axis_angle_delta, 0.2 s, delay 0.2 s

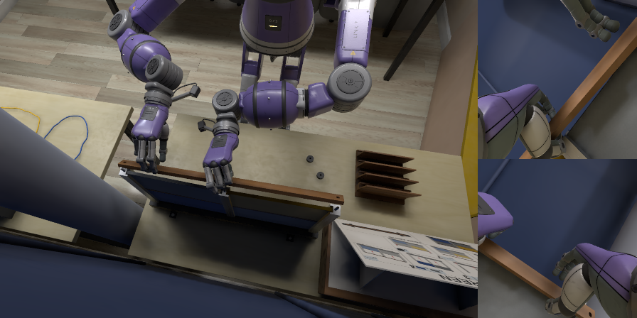R 581 -210 1064, 62 5 -79, 79 -4 62, 42, tips 15 19 124, 24 76 125, 7 75 125, -9 40 66. L 627 -35 1056, 76 32 -57, -63 15 -76, 5, tips 16 -32 104, 19 -59 106, 6 -45 64, -10 -38 58. Base. Camera 799 63 1657, -40 -12 -91, -20 98 -4

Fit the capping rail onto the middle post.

right position: 1.0 0.1 -1.0; gripper: 4.2; thumb: 0.0 0.0 0.0; ring: 0.0 0.0 0.0
left position: 0.4 0.1 -0.3; rotation: 0.35 -0.85 0.40 0.3; gripper: 0.6; thumb: 0.2 0.1 0.1; index: 0.0 0.1 -0.1; middle: 0.0 0.0 0.0; ring: 0.0 0.0 0.0
base: 0.0 0.0 0.0
